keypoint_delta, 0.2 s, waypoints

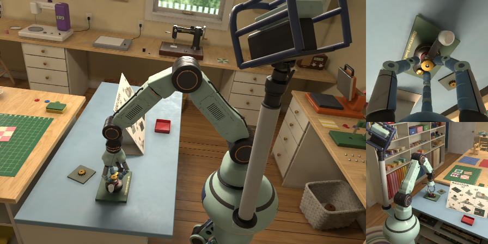R -186 875 859, 0 100 0, -100 0 3, 35, tips 0 -26 147, 22 13 146, -22 13 146. Base. Camera 958, 7 55 83, 99 -12 0

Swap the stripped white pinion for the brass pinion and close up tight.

R500500500495500500504500499t500502500i499499501m501499501 B500500500
